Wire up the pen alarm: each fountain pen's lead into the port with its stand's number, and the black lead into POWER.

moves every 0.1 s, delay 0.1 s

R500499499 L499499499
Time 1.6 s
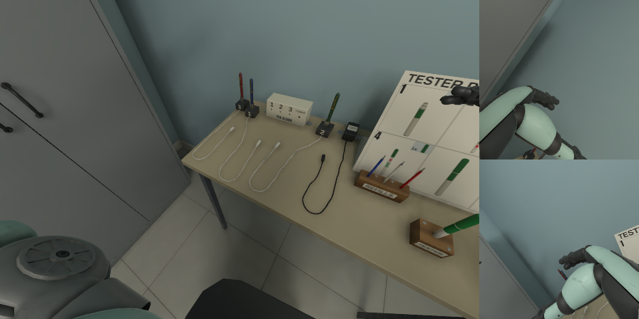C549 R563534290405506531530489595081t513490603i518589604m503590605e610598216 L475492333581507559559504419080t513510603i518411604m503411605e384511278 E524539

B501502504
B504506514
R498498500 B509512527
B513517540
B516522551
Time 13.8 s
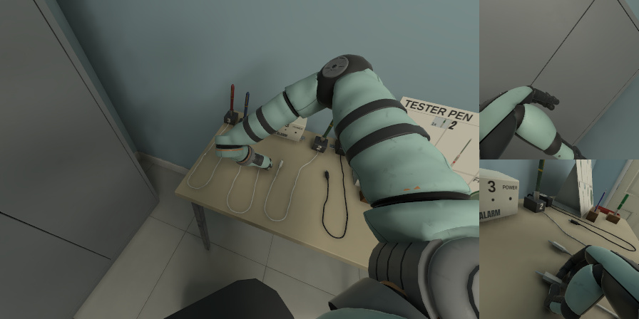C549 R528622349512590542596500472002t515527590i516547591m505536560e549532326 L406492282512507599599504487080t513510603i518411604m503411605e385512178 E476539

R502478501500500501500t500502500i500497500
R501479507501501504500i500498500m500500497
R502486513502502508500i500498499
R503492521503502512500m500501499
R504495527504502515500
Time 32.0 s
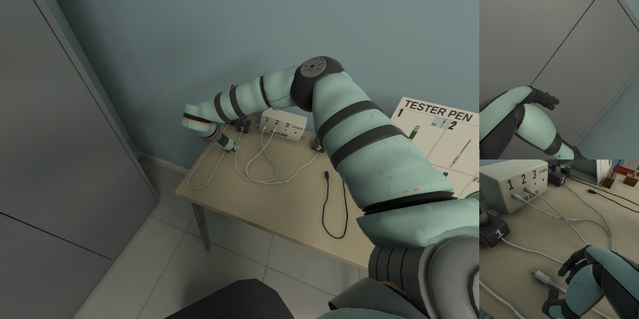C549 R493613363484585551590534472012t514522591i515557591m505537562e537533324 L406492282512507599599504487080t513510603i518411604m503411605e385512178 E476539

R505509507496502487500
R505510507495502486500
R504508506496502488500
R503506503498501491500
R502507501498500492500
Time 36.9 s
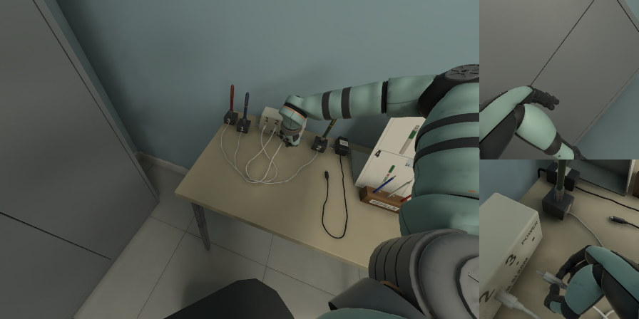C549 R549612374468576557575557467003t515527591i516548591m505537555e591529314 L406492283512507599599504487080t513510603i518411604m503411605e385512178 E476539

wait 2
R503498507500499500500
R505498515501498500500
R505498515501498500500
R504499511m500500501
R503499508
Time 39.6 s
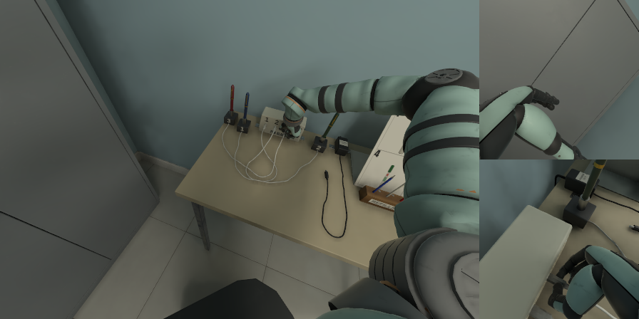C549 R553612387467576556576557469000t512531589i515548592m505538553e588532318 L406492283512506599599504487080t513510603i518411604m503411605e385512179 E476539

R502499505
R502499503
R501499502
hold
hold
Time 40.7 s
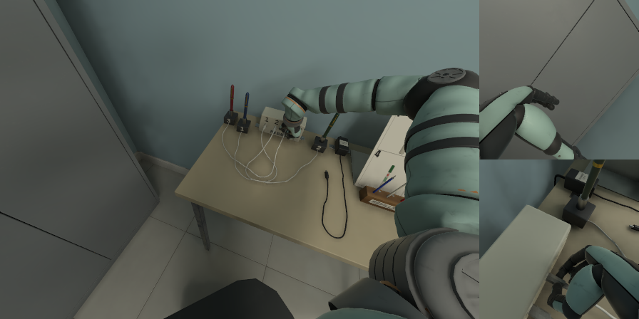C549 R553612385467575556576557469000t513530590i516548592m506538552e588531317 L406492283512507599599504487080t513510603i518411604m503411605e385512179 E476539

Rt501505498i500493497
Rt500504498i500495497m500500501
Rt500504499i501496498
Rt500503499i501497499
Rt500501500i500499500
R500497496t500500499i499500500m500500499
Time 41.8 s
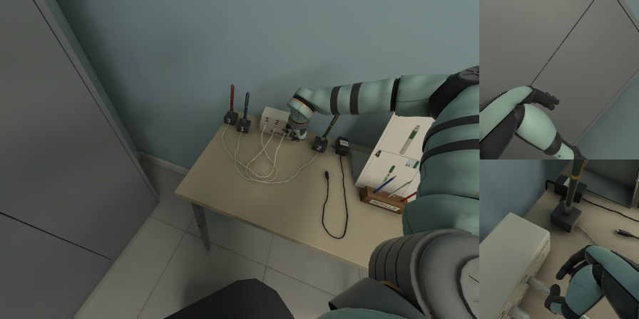C549 R556608376467576556577556470006t514526590i515551592m506538551e595528311 L406492282512507599599504487080t513510603i518411604m503411605e385512178 E476539

R527504459497496494500m500498506
R527504459497496494500t500499500m500499506
R528504458497495493500m500500505
R528505458497495493500m500501504
R527505459497496494500
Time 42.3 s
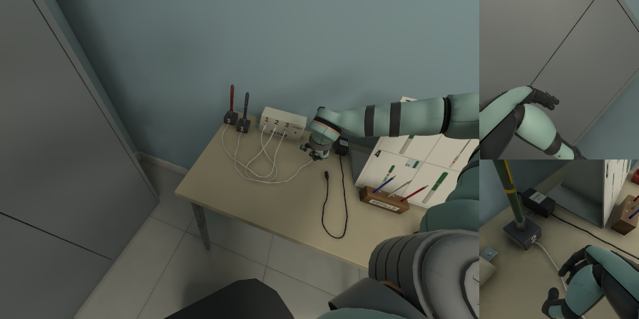C549 R571610354471582550585546474012t514522590i514557592m506536560e610527297 L406492283512507599599504487080t513510603i518411604m503411605e385512178 E476539

R525504462498497494500
R522503467498497495500
R517502475498497496500
R511501482498498497500
R505500490
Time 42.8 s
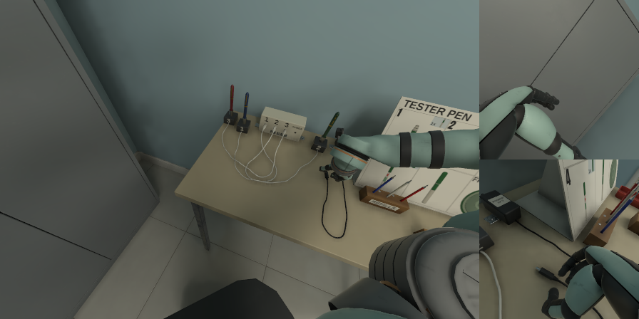C549 R583613335476586545591536479012t514522590i514557592m506536562e619528282 L406492283512507599599504487080t513510603i518411604m503411605e384512179 E476539

hold
R500499500
hold
hold
hold
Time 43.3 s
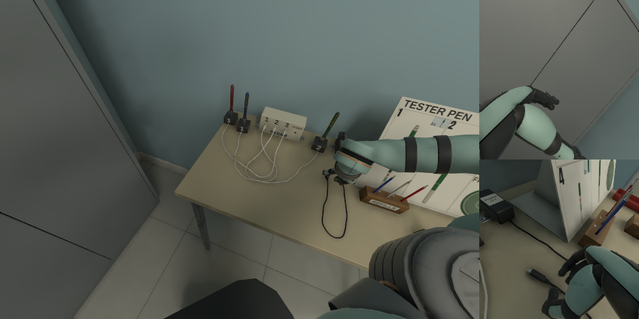C549 R585614333477587544591535479012t514522590i514557592m506536562e620528280 L406492283512507599599504487080t513510603i518411604m503411605e385512179 E476539

R501502503499500495500
R502506508498499489500
R503508510497499486500
R502509511497499486500
R501507508498499488500
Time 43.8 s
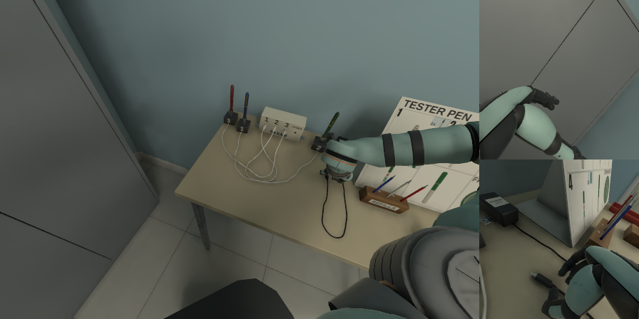C549 R586617337491591540596518479012t514522590i514557592m506536562e615529290 L406492283512507599599504487080t513510603i518411604m503411605e385512179 E476539

R501506504499500490500
R501507501499500491500
R500507500499500492500e482503521
R500504500499500495500e487501514
Re495501505
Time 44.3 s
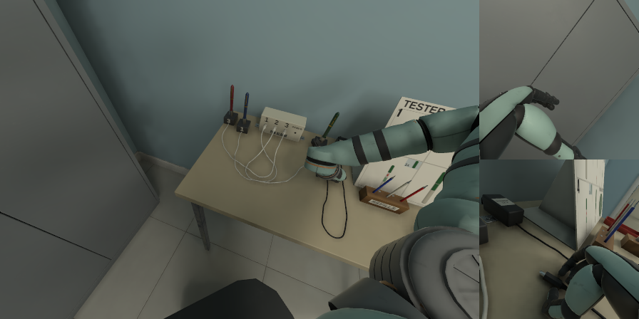C549 R587622339507592538598501480012t514522590i514557592m506536562e607531302 L406492283512507599599504487080t513510603i518411604m503411605e385512179 E476539

hold
hold
hold
hold
R500499499t501504500i501495500
hold
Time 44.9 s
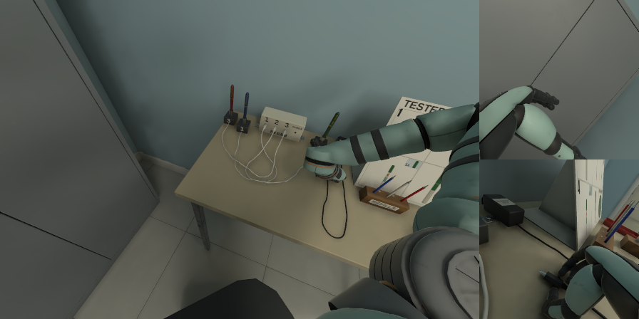C549 R587622339508593537598500479012t514522590i514556591m506536562e606531303 L406492283512507599599504487080t513510603i518411604m503411605e385512179 E476539

Rt500504500
Ri500495500
Rt500502500i500495500
Rt500502500i500495500
Rt500501500i500499500
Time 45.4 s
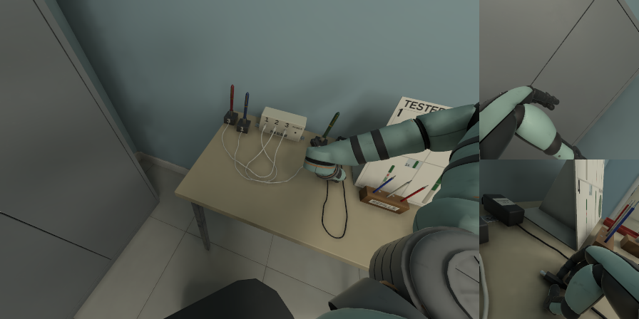C549 R587622339508593537598500479004t515526590i515549592m506536562e606531303 L406492283512507599599504487080t513510603i518411604m503411605e385512179 E476539

Ri500499499
Rt500503499i501497498m500500498
Rt500504498i501495497m500500497
R500493499
R500481499t501505498i501495498m500500497
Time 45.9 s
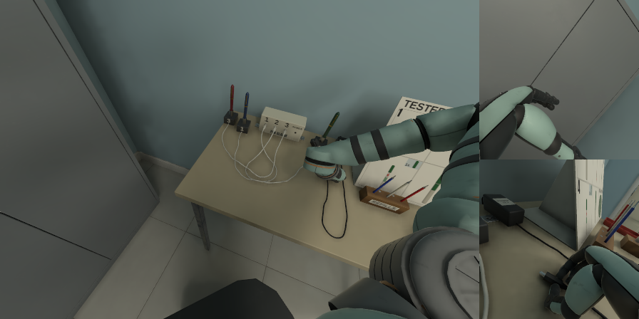C549 R587622339508593537598500479003t515527590i516548591m506537561e606531303 L406492283512507599599504487080t513510603i518411604m503411605e385512179 E476539

R496477503500501502500t500503499i500497499
R491482509501502505500i500497500m500500497
R485489516503503509500t500502499i500498499
R479494523503504514500
R475497527503504516500i501497498
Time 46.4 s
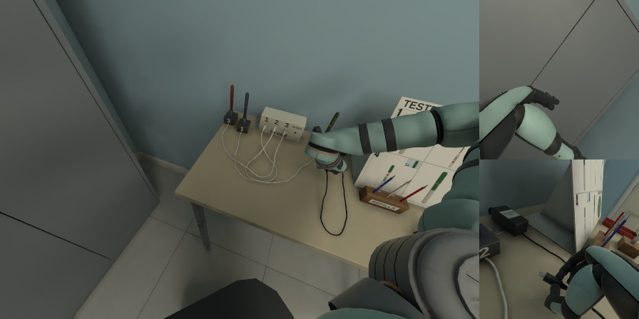C549 R583614343501592539597508477003t514527590i515547592m506537557e608528300 L406492283512507599599504487080t513510603i518411604m503411605e385512179 E476539

R474497528504504516500t501504499m500501499
R475496528505505517500i501496498m500501498
R475496527504505517500t501505498
R475496526504504516500t501505498i501495498m500500498
R477497524504504515500t501506497
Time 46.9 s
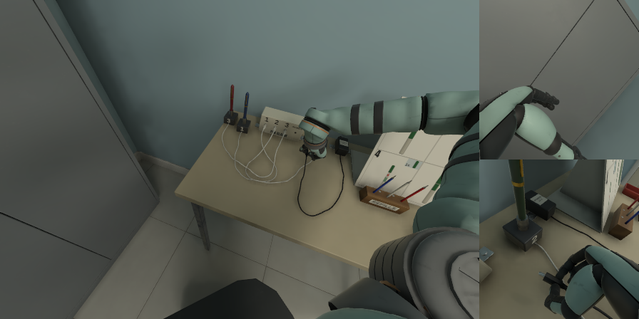C549 R568613359477586545587539470003t515527590i516547591m506538555e604529304 L406492283512507599599504487080t513510603i518411604m503411605e385512178 E476539

R482498520503503513500i500494498
R487498514502502509500i500494497
R492497507502502505500t501506498
R497498502501501502500t501504499i501496498
Rt501503500i501497499
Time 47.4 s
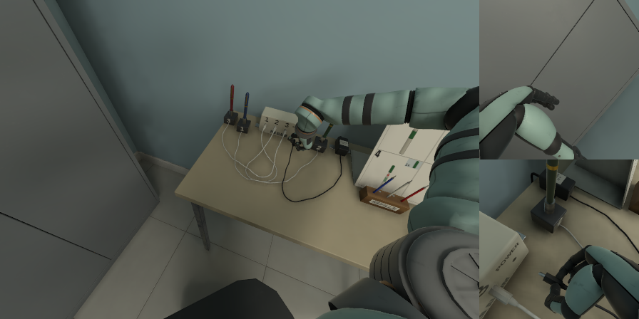C549 R559612369464578551575557467002t515528590i515547592m506537553e601531308 L406492283512507599599504487080t513510603i518411604m503411605e385512178 E476539

Rt501503499m500500501
Rm500500502
R502499503
R505499510
R507498514e493498505
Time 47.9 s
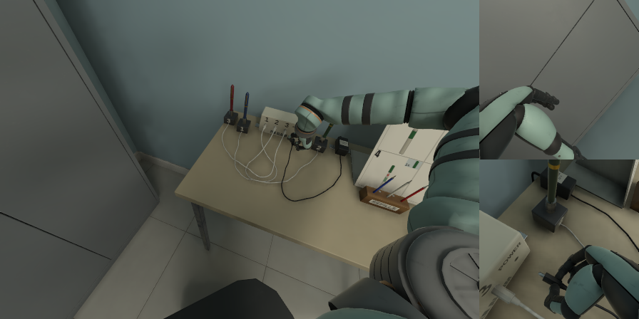C549 R559612370463578551575557467003t515527591i516547592m506537555e601531308 L406492283512507599599504487080t513510603i518411604m503411605e385512179 E476539

R507498515e492498506
R506498512e495503505
R504499509
R503498507
R502498505
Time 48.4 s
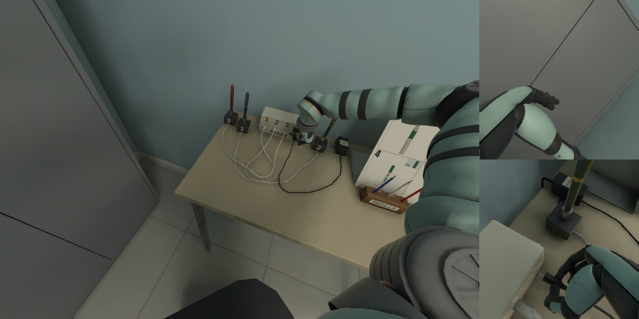C549 R562612378463578551575557467003t515527590i516547592m506537555e598532310 L406492283512507599599504487080t513510603i518411604m503411605e385512178 E476539

R502498503501501500500
hold
Ri500496498
Rt501504498
Rt501505498i500495497m500500499
Rt502512495i502489494
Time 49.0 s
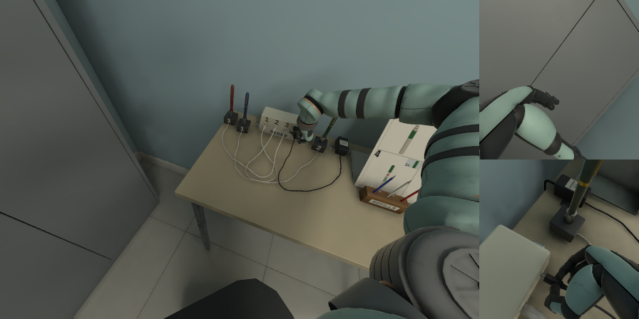C549 R563612380464577552575557467002t515527590i515547592m506537555e598532311 L406492283512507599599504487080t513510603i518411604m503411605e385512179 E476539

Rt503520488i504482486m499500500
R501499501t505527480i506476478
R501499503m500500499
R502499504t506527480i506476478
R502498504
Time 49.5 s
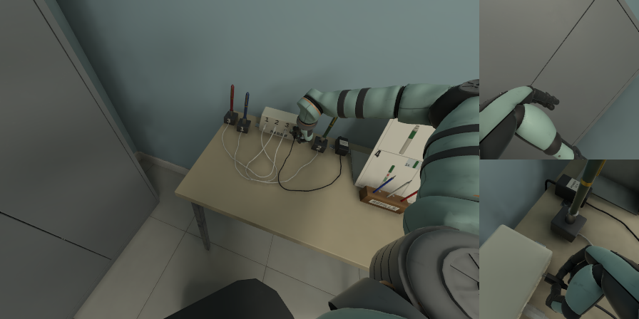C549 R563612380464578552575557467000t514529590i516546591m505537554e598532311 L406492283512507599599504487080t513510603i518411604m503411605e385512179 E476539

R503498505m500500499
R503499506
R503499506
R503499506
R504499507
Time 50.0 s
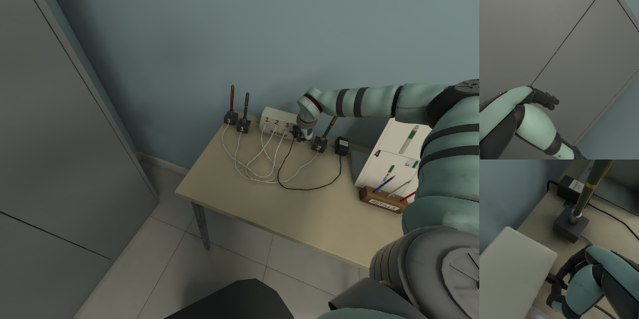C549 R563612382464578552575557467000t513530590i515547592m505537553e597533312 L406492283512506599599504487080t513510603i518411604m503411605e385512179 E476539

R504499508
R505499509
hold
R504499506
R503499504
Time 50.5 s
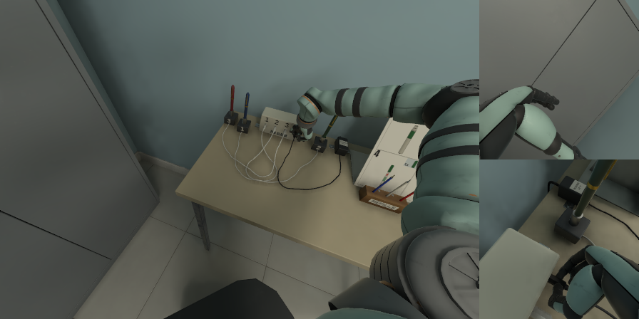C549 R563612383464578552575557466000t512530589i515547592m505537553e597533313 L406492283512506599599504487080t513510603i518411604m503411605e385512180 E476539

R502499502
hold
hold
hold
R502499501t506523484i506477481m500501499
R501499499t505519488i505480485
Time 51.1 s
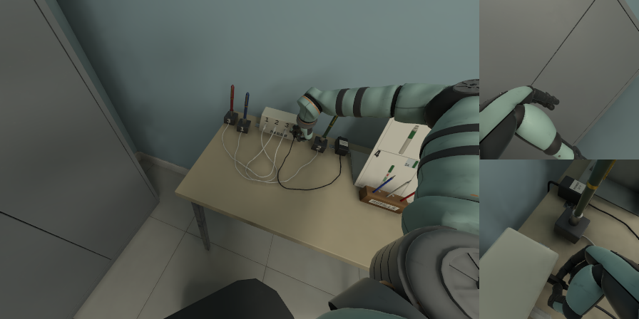C549 R563612382464578552575557467000t512530590i515547592m505537553e597533312 L406492283512507599599504487080t513510603i518411604m503411605e385512179 E476539

R500499497t504516491i504483489m500501498
R499499495t504512494i503487492
Rt502507496i502491495
Rt501506497i501493496
Rt501505498i501494497m500499501
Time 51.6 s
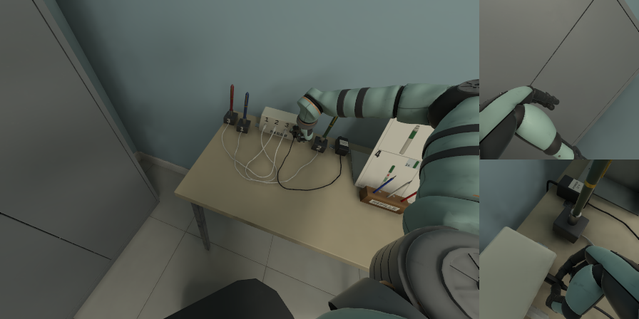C549 R563612381464577552575557467002t514528590i516547592m505539551e597532311 L406492283512507599599504487080t513510603i518411604m503411605e385512178 E476539

Rt501505498i500495497
Rt501505498i501496498m500499502
Rt500503499i500497499m500500501
R500498497t500501500i500499500m500501499
R501494493t500499500i500501500
R502487486t500499499
R499480478501500499500t500498499i500502499
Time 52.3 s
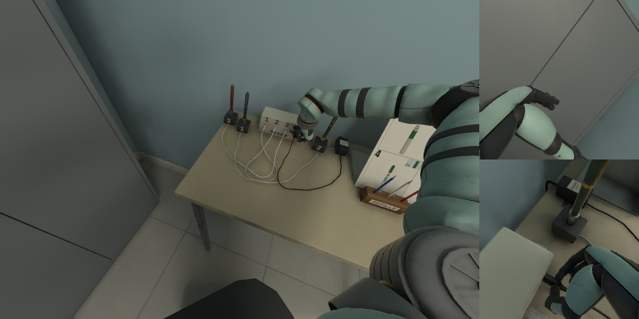C549 R563611380464577552575557467004t514527591i515547593m505538552e598532310 L406492282512507599599504487080t513510603i518411604m503411605e385512178 E476539

R490477472504502496500t500494500i499508499m500499504
R480476467506503493500t499490501i498513499m500498506
R474475465507503491500t499486502i498516500m500500506
R473476466508504491500t499488501i499513500m500500505
R475478469508504492500t500494499m500500505
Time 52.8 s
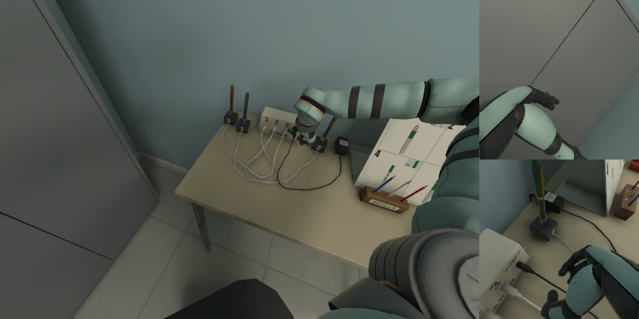C549 R556599365473576560579553469019t513517591i514560592m505537557e602526306 L406492283512507599599504487080t513510603i518411604m503411605e385512179 E476539

R479481474506503493500t499499499e484488509
R485486481504502495500t500500499m500499503
R491491488502501497500
R496496494m500500501
R499498498500501500500
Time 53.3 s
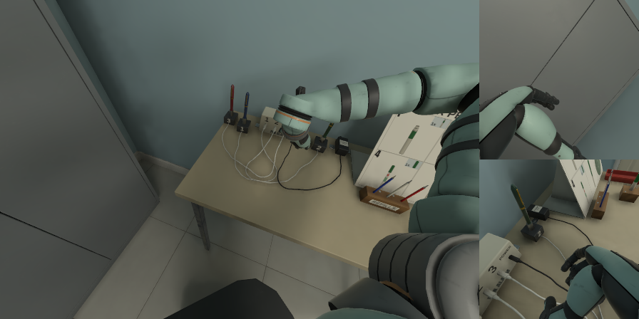C549 R547591353484571568583547470028t513511591i513568592m505536562e596522309 L406492283512507599599504487080t513510603i518411604m503411605e385512179 E476539

hold
hold
hold
hold
hold
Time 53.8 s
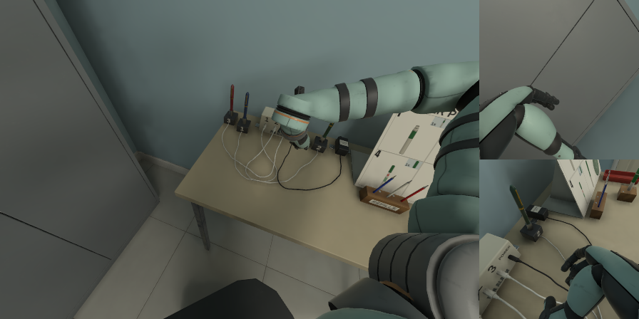C549 R546591353485571568583547470029t513511590i513568592m505537563e595522309 L406492283512507599599504487080t513510603i518411604m503411605e385512178 E476539

hold
hold
hold
hold
hold
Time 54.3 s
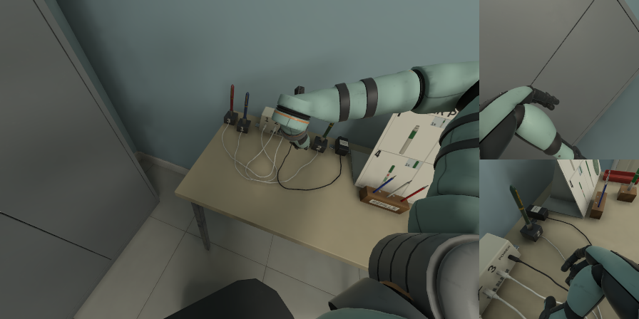C549 R546591353485571568583547470029t513511590i513568592m505537563e595522309 L406492283512507599599504487080t513510603i518411604m503411605e385512178 E476539

done
